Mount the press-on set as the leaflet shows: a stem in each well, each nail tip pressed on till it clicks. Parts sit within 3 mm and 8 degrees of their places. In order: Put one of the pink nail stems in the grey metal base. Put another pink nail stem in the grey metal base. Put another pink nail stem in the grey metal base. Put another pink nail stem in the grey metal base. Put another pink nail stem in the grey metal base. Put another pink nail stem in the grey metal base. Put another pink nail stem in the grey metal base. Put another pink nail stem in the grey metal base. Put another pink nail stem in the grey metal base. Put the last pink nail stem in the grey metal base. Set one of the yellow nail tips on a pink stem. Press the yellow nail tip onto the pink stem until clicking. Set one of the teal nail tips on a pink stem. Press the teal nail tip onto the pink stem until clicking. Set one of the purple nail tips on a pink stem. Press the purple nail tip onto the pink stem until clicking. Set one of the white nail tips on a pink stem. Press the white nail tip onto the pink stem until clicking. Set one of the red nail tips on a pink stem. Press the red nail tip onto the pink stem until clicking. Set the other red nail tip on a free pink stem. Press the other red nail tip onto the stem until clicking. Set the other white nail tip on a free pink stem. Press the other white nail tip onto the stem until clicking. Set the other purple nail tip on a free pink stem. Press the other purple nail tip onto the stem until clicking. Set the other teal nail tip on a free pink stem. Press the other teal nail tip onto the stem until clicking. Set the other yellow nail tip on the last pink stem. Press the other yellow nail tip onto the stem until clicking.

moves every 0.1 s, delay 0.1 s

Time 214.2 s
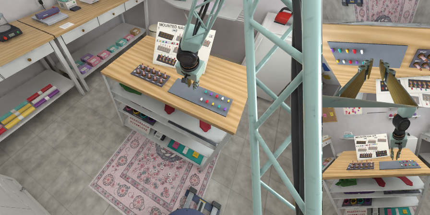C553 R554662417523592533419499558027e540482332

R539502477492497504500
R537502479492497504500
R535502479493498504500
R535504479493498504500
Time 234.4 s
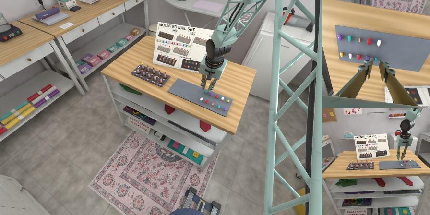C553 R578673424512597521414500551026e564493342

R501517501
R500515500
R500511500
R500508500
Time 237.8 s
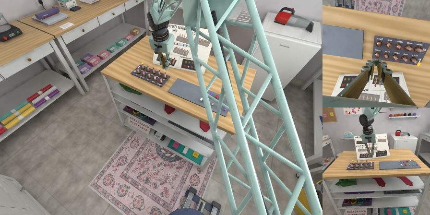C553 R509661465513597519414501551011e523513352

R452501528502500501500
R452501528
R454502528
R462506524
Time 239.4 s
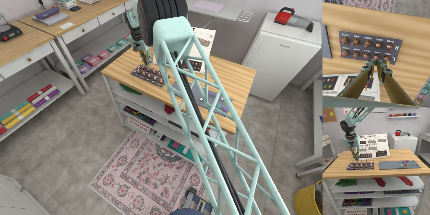C553 R479670483512597520414500551011e505544361

R500505500
R500504500
hold
R500502500500500500515
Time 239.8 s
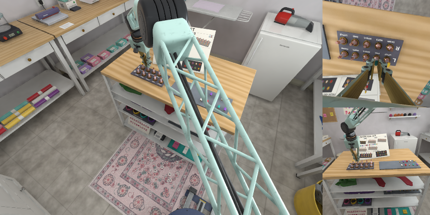C553 R479672483512597521414500551011e504545362

hold
hold
hold
hold
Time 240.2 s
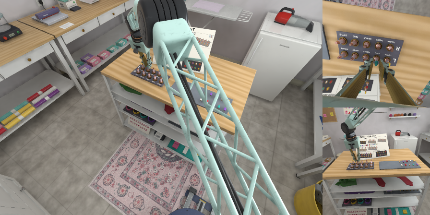C553 R479673483512597521414500551026e504546362

hold
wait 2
R501492501
R502486504
R504485507
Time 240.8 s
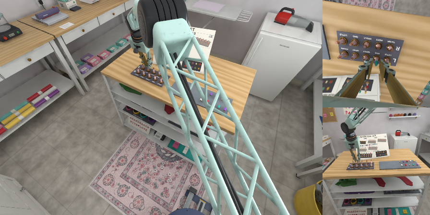C553 R479672483512597521414500551026e505545362

R505492509
R504498507
R502499503
hold
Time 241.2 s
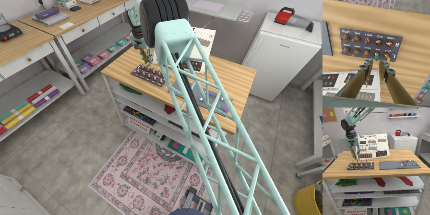C553 R481667486512597521414500551026e506547363

R500500500500500500474
hold
hold
hold
hold
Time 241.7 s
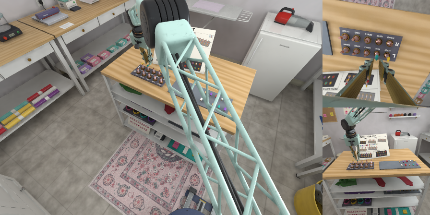C553 R481667486512597521414500551009e506547363

hold
R500501500
R500503500
R500506500
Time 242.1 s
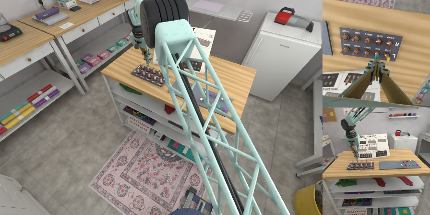C553 R481667486512597521414500551000e506547363

R500506500
R500505500
hold
hold
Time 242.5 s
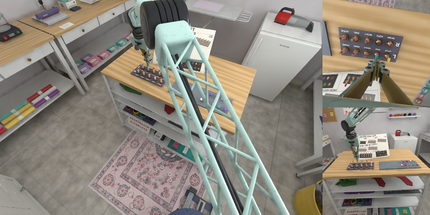C553 R481669486512597521414500551000e506548363

hold
R501505501
R501507501
R501509501
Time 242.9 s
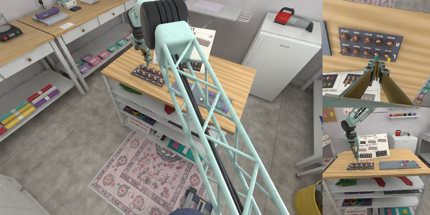C553 R481669486512597521414500551000e506548363

R501511500
R501511500
hold
R501506500
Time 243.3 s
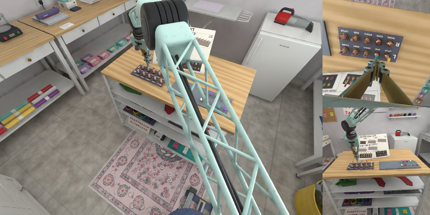C552 R481669487512597521414499551000e506548364

R500502499
R500501499
R500501500
hold
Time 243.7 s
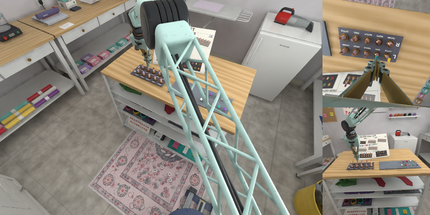C553 R481669486512597521414500551000e506548363

hold
R507488496500500500520
R516476490
R530476481
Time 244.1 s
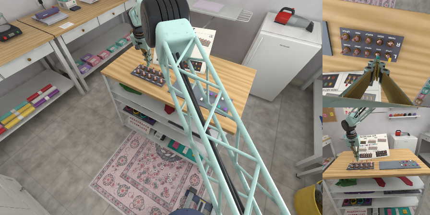C553 R484665484512597521414500551001e508541361

R541489474500500500500
R548500471
R549498469
R549498469
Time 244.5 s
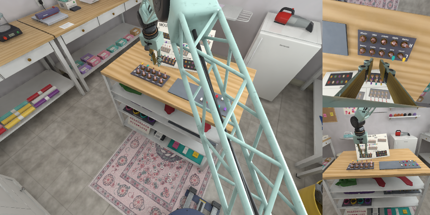C553 R499662475512597523414499551026e515525357

R548500470
R548500470
R549500470
R548499470
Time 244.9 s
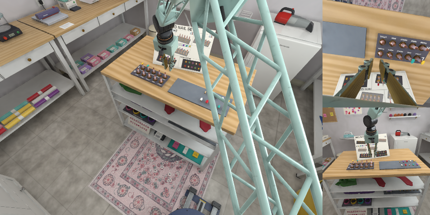C553 R519662462511597523414498551026e527510351

R549500470
R548500470
R548500470
R548500470
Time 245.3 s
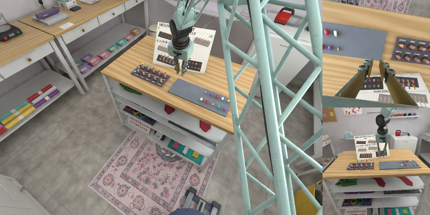C553 R539662449511597523414498551026e538500347

R548500470
R549500471
R549500471
R548500470
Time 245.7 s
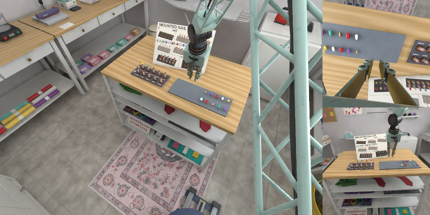C553 R559662437511597522414498551026e550492342

R548500470
R547502470
R544506473
R533516479
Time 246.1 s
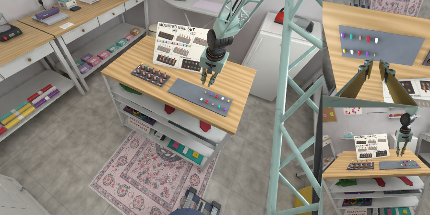C553 R579663425511597522414498551026e563486337

R521525487
R510526494
R503518498
R500508500
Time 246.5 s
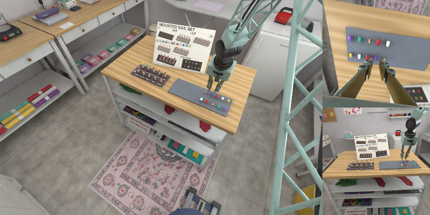C553 R587672419511597521414499551026e570489339

hold
hold
hold
hold
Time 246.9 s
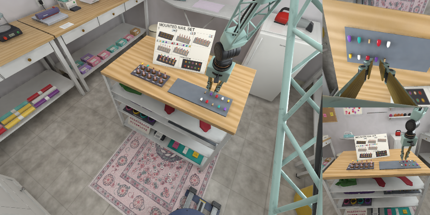C553 R587673420512597521414500551026e570491340

hold
R501506500
R501513500
R501517500
R501515500
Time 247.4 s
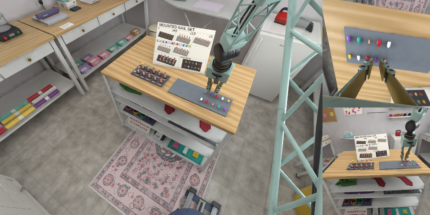C553 R587676420512597521414500551026e570492341

R501511500
R500508501
hold
hold
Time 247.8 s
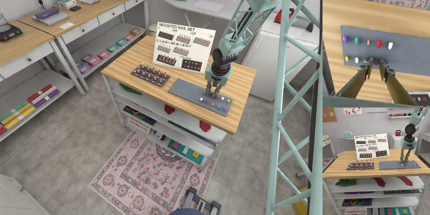C553 R587681420512597521414500551026e570496344

hold
R500500499500500500474
hold
R500500500
hold
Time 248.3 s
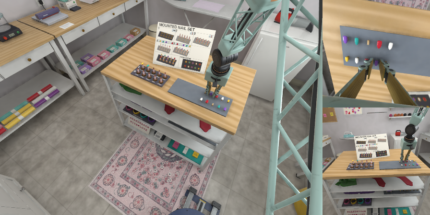C553 R587681420512597521414500551025e570496344

hold
hold
hold
hold
R500484500
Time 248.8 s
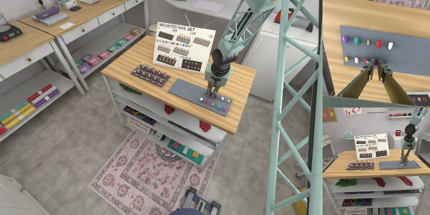C553 R587681420512597521414500551013e570496344

R499467501
R491454504
R481458511
R468471518
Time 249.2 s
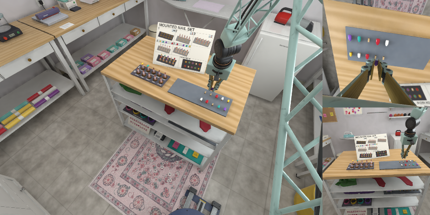C553 R585667421512597522414499551013e569489338

R459485524
R453497528
R452500529
R452500528
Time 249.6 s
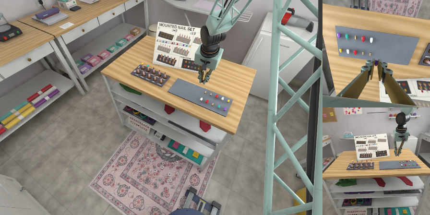C553 R568661431513597520414501551013e558487338

R452500528
R452501528
R452500528
R453501527
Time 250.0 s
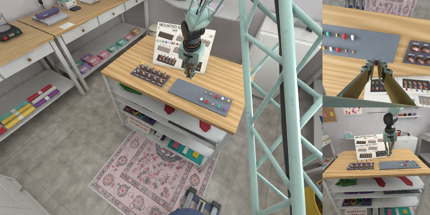C553 R546661444513597520414501552013e543495344

R453501527
R453500527
R453500528
R452501528
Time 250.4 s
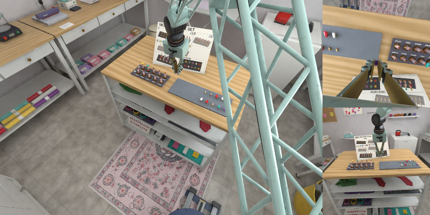C553 R529661453513597519414501551013e534502347

R452501528
R453501528
R453500528502500501500
R454501527
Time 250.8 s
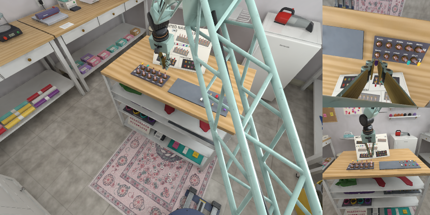C553 R509661465513597519414501552013e523513352

R455502526
R463506522
R472511517
R485514510
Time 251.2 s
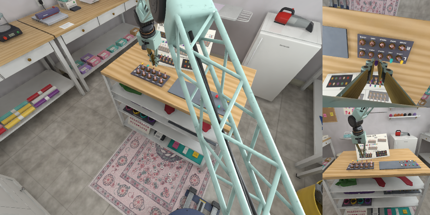C553 R492662474513597519415501552013e513526357

R494513504
R499508501
hold
hold
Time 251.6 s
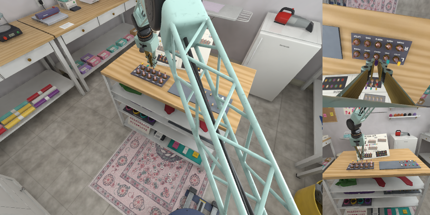C553 R489667476512597521414500552013e510531359

hold
hold
R501506500
R501511500
R501513501
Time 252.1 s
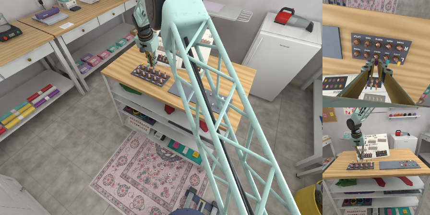C553 R489668476512597521414500552013e510532359

R500510500
R500507500
R500505500
hold
